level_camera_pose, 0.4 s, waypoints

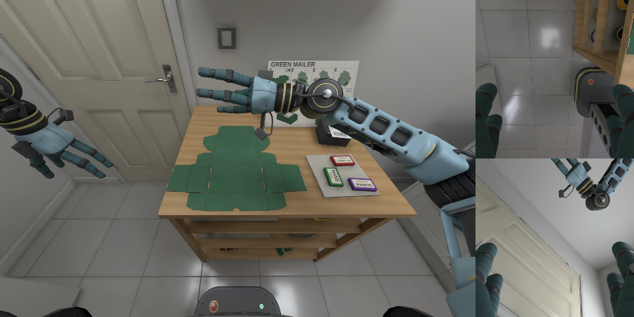R -51 167 351, -98 3 19, -16 -68 -71, 112, tips 19 -66 131, 19 66 131, -19 66 131, -19 -66 131. L -420 330 269, 0 100 0, 100 0 0, 112, tips 19 66 131, 19 -66 131, -19 -66 131, -19 66 131. Base. Head 0 47. Camera 502, 0 73 68, 100 0 0
R487542338402503519484432429112t500500500i500500500m500500500r500500500 L395583317500600500600500500112t500500500i500500500m500500500r500500500 B500500500 E500500

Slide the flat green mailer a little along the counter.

R510582343431562536431456443112 L395582317500600500600500500112 E501500
